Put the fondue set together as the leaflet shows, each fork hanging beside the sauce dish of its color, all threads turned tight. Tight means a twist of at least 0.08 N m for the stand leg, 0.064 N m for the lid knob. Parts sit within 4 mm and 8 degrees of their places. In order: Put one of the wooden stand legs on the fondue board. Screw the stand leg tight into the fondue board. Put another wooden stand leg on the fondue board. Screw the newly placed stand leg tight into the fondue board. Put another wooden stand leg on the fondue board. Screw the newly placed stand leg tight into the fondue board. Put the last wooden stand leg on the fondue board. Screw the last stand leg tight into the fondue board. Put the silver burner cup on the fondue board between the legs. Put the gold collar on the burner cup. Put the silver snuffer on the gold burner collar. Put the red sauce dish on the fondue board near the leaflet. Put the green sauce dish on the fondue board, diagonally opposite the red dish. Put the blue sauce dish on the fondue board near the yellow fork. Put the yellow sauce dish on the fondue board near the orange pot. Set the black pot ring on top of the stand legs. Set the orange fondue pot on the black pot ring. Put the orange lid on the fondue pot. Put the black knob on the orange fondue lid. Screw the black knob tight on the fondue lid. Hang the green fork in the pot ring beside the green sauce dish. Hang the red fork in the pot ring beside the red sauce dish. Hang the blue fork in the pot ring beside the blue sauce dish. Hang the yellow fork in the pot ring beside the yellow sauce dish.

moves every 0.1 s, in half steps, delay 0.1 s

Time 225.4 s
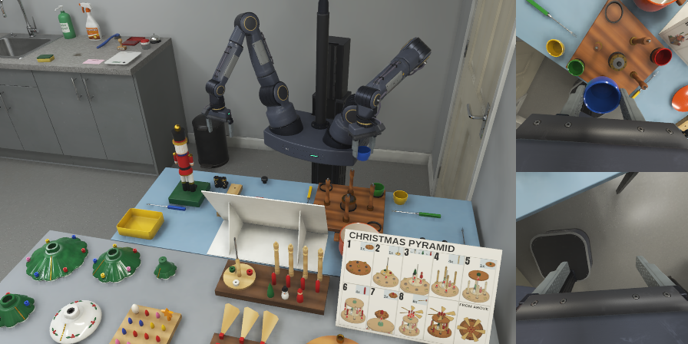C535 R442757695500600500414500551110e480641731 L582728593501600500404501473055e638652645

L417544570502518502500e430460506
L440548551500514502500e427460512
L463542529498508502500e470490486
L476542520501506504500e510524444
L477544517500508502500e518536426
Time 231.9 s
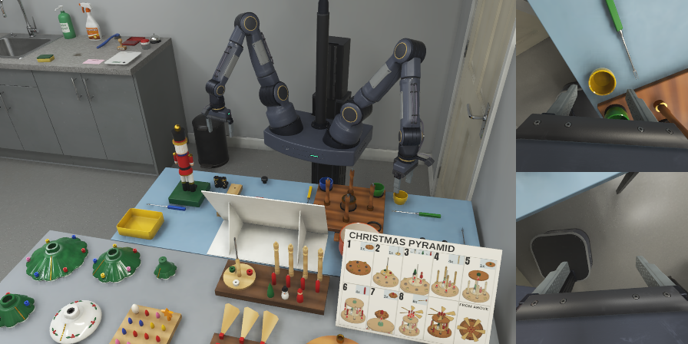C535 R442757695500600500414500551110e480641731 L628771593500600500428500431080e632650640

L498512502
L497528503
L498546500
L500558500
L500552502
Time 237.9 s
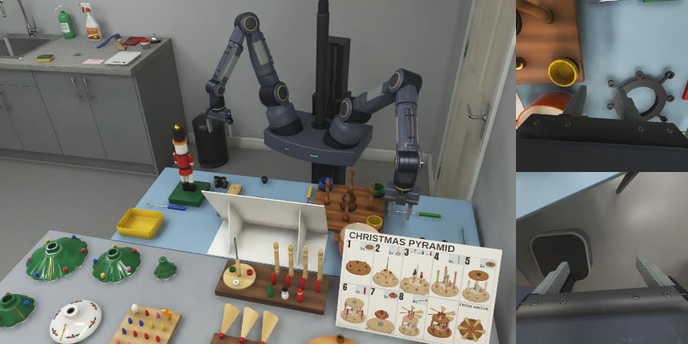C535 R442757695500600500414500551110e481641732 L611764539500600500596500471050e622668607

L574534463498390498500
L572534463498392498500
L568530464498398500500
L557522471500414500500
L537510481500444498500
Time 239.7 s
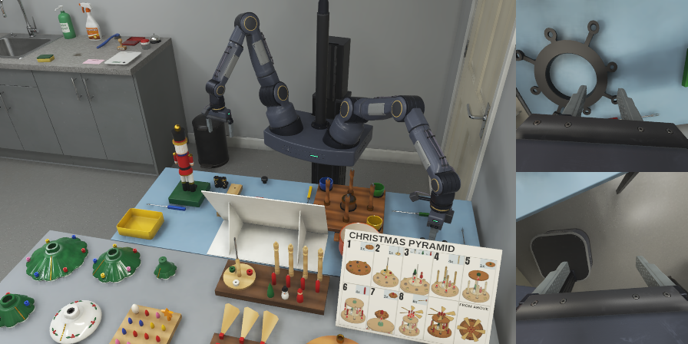C535 R442757695500600500414500551110e481641731 L637775525500600500551500586050e622685596

L500532502
L500546502
L498552502
L498544502
L500528502500500500460
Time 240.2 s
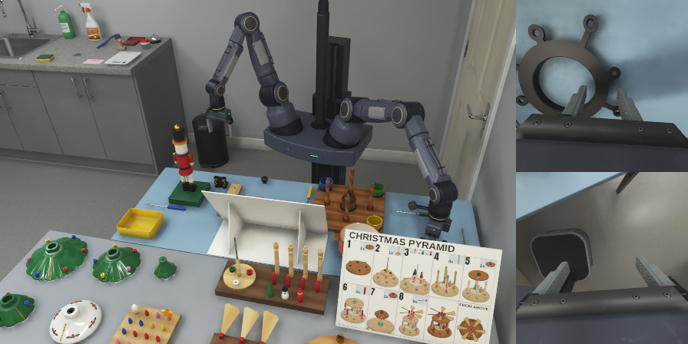C535 R442757695500600500414500551110e481641731 L637786526500600500552500586050e623690594

L500512502500500498460
L498502502500500500460
L498498502
hold
L500498502500500500464
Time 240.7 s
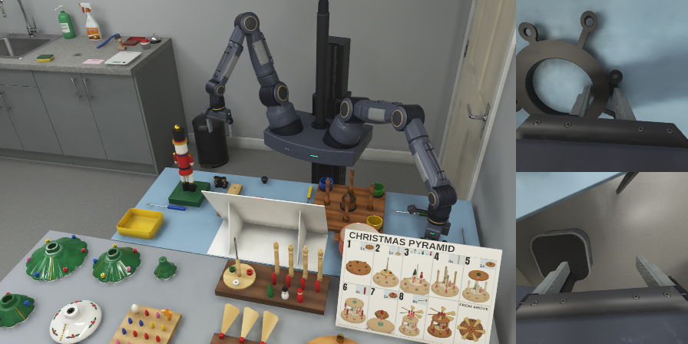C535 R442757695500600500414500551110e481641732 L637789526500600500551500586029e623692593

hold
hold
L500494502
L500482502
L498462502
L491430506e502456520
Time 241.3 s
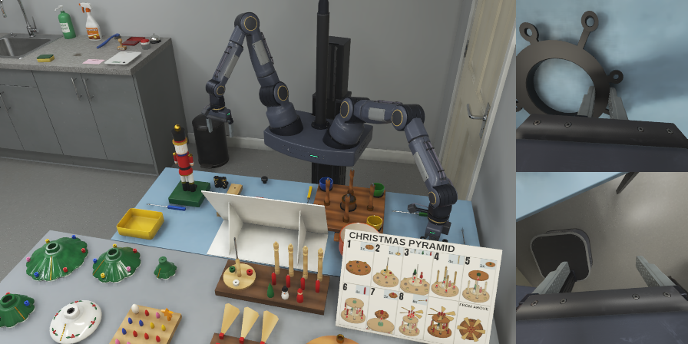C535 R442757695500600500414500551110e481641732 L637787526500600501551499586021e623692593

L483402514
L471396527498506500500
L460404540498516500500
L446414551498542500500
L436422560500566502500
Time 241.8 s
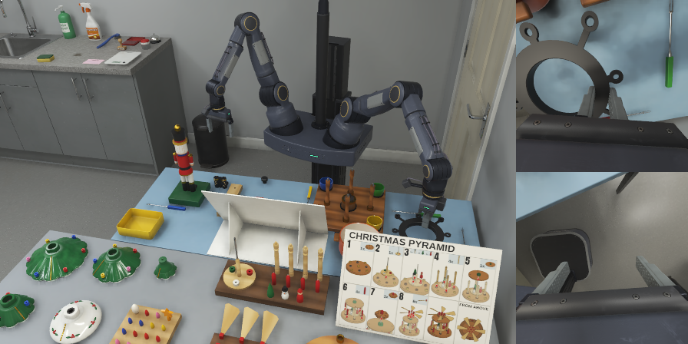C535 R442757695500600500414500551110e481641732 L630763532501600500559500580021e621674602

L425430568500582502500
L419438576500586500500
L414446581500588500500
L410456584500590502500
L406468585502592502500
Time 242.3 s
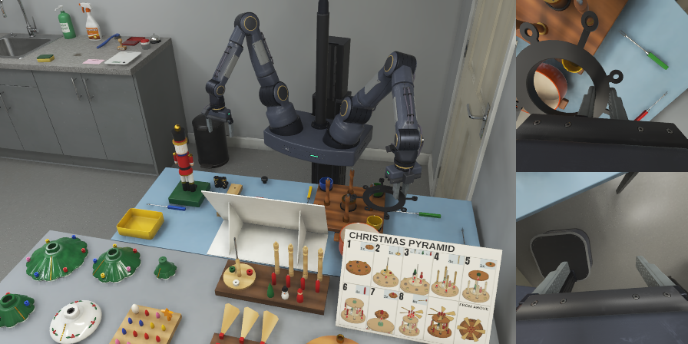C535 R442757695500600500414500551110e480641731 L608747552501600500599499515021e619655620

L406478585502590502500
L419496576500580502500
L433512564500568502500
L454520543502546502500
L477518524502526502500
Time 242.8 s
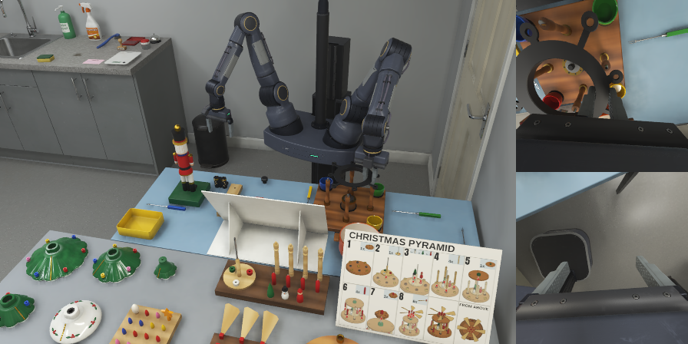C535 R441757695500600500414500551110e480641731 L587746572501600499583499444021e617647632

L492510510500512502500
hold
L500498502500500502500
hold
L500498502502500502500
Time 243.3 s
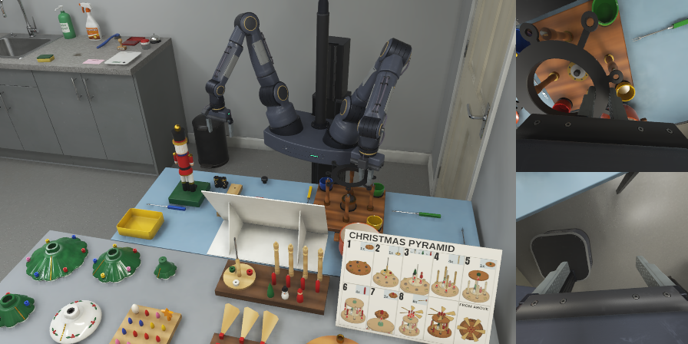C535 R442757695500600500414500551110e480641731 L585748573501600500578499438021e617647631

L500506502503500503500
L501514504503500503500
L503520503e507510486
L500522502
L500522502
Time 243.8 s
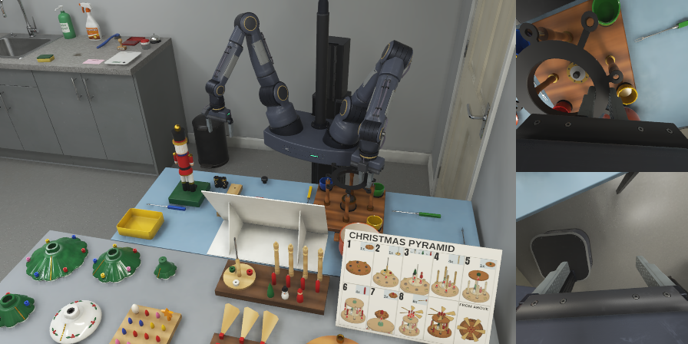C535 R442757695500600500414500551110e480641731 L585752573500600501578501438021e618649629

L501520504500500502500
L501516504
L500514502
hold
hold
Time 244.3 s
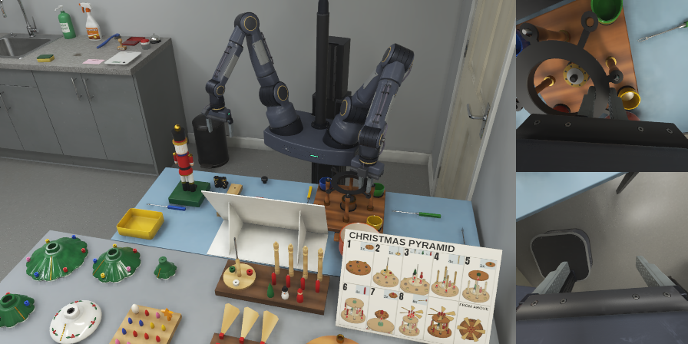C535 R442757695500600500414500551110e480641731 L585757573499600501578501438021e618650626

hold
hold
L500500502500500500517
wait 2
L500500502
hold
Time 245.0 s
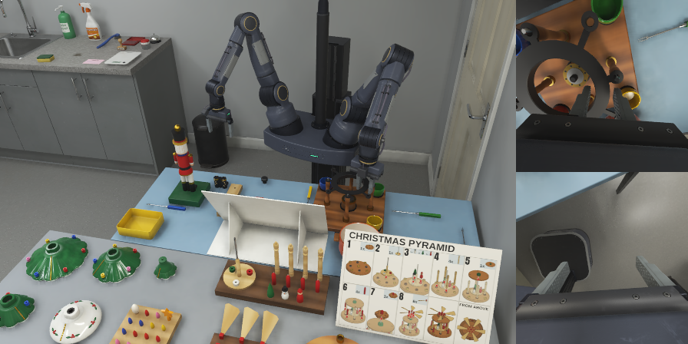C535 R442757695500600500414500551110e480641731 L585758573499600501578501438038e618651626

hold
L500492502
L500478502
L500462500500502500500
L498450498500504500500
L491448486500508500500
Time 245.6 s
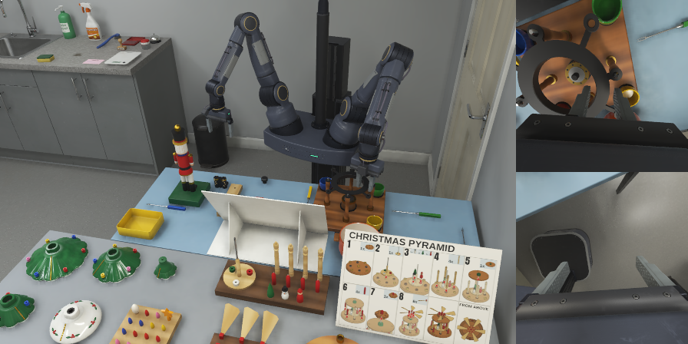C535 R442757695500600500414500551110e480641731 L585753573499600501578501437038e618649628

L483458469500514500500
L470476447500518500503
L454494424500524500500
L445514410500528498500
L444530408498528498500
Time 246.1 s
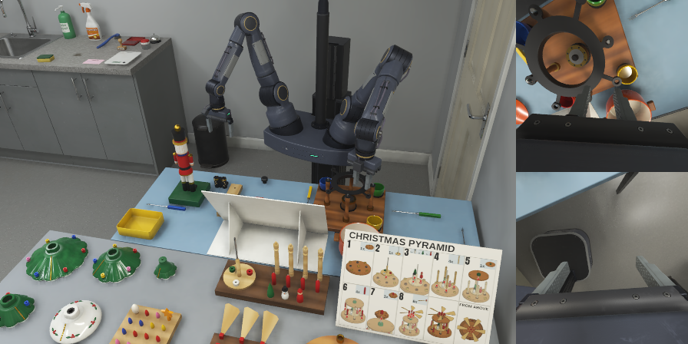C535 R442757695500600500414500551110e480641731 L578745562499600501568502427038e615652621

L448542413498528500500
L457550426498526500500
L470548447498520500500
L483536471496512501500e489538468
L495522489
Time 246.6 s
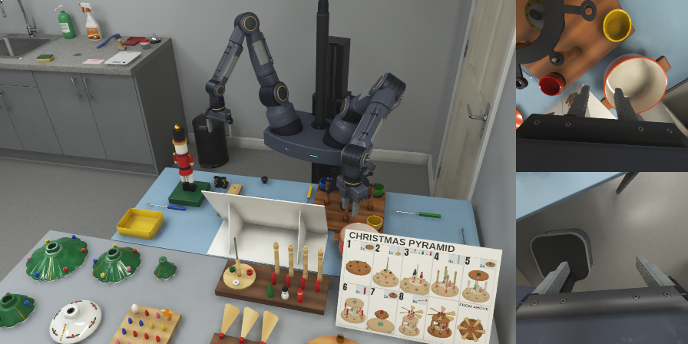C535 R441757695500600500414500551110e481641732 L565756540500600502548501413041e605669601

L500508498498502500500
L500500502
hold
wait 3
L502500502
hold
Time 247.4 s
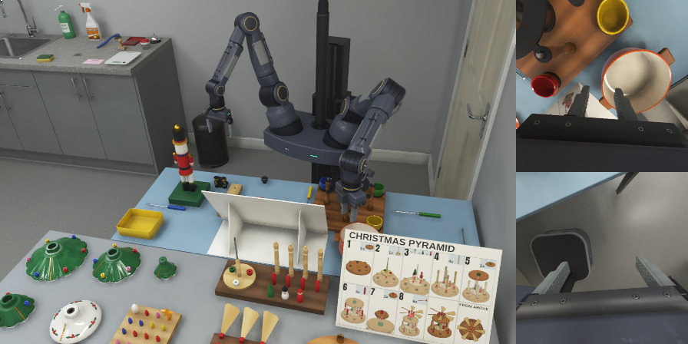C535 R442757695500600500414500551110e481641732 L564759539500600500546500411041e605671599

hold
hold
L498510500500496500500
L498526500500494500500
L498550498500494500500
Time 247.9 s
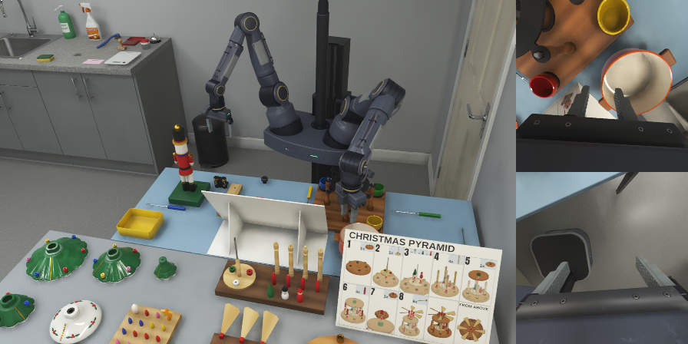C535 R442757695500600500414500551110e481641732 L564761539500600500548500412041e605672599

L498566500
L498562502498498500500
L500550502
L500536502
L500522502500500500460
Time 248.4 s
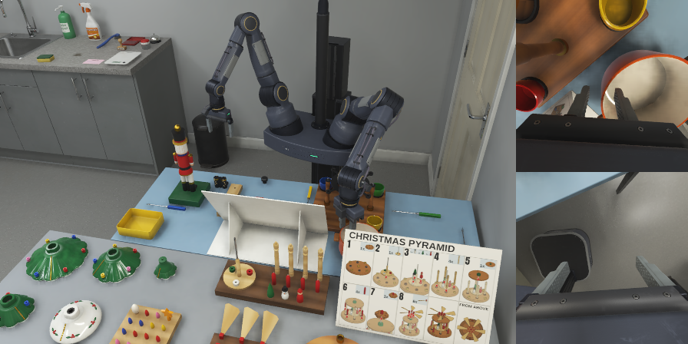C535 R442757695500600500414500551110e481641732 L564775539500600500550500413041e603678594

L500510502
hold
hold
hold
hold
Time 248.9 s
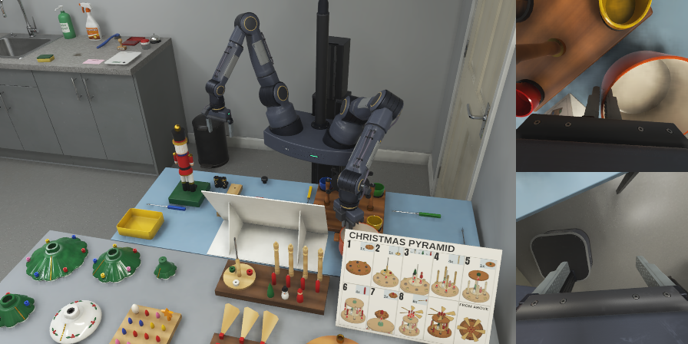C535 R442757695500600500414500551110e481641732 L564779538500600500550500413005e603680593

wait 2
L500494502
L500480502
L500458502
L502420502
L500384510
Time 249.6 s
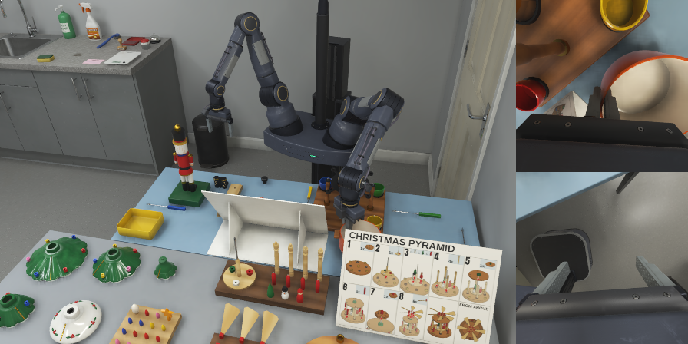C535 R442757695500600500414500551110e481641732 L564773539500600501550502413005e604678594

L499368525
L499366541e519434555
L502376563498500498500
L502390584
L501412606
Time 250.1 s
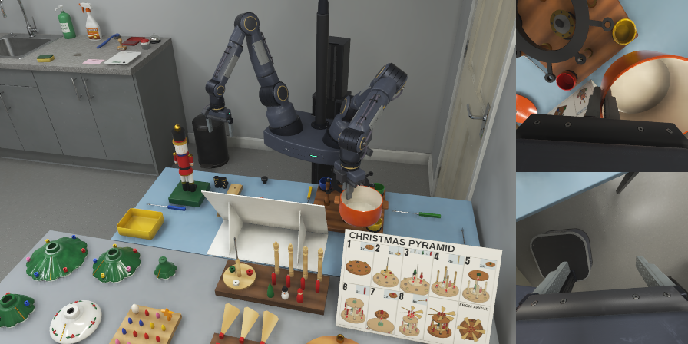C535 R442757695500600500414500551110e481641732 L564741550500600501550501414005e608661608

L503438620
L501462631
L501484633
L502508627
L502524610498498498500
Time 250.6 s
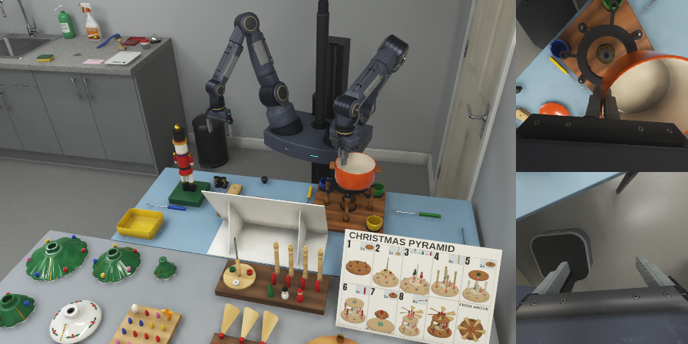C535 R442757695500600500414500551110e481641732 L564730583500600500550501414005e615645634

L503530577
L501526543
L502514518
L501502504
hold
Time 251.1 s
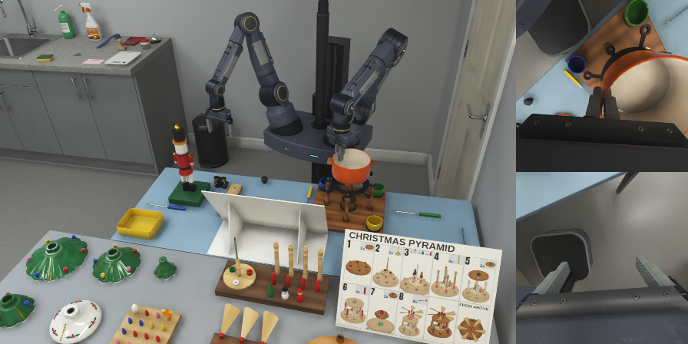C535 R441757695500600500414500551110e480641731 L565737598500600501551501414005e617642644

hold
L502506500
L503518497
L503522497
L502522500
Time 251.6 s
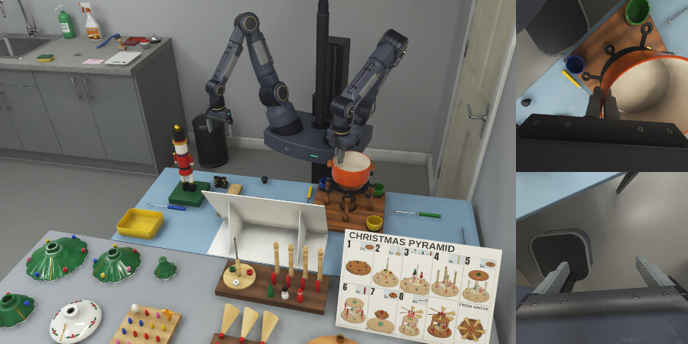C535 R441757695500600500414500551110e480641731 L565740597500600501551501414005e616643642

L502520502
L502514502
L502506502
hold
L500496502498500498500
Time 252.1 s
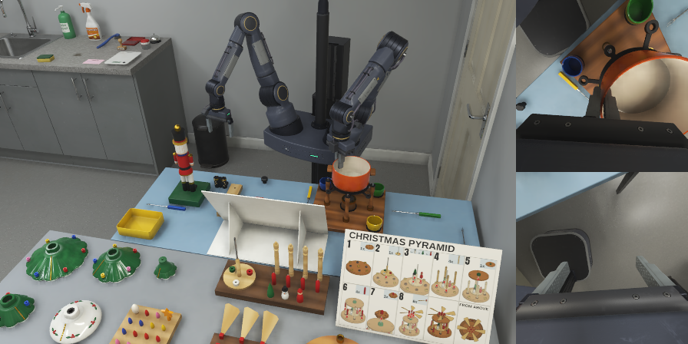C535 R441757695500600500414500551110e481641731 L565745597500600500551500414005e616644639

hold
hold
L502500502500500500515
hold
hold
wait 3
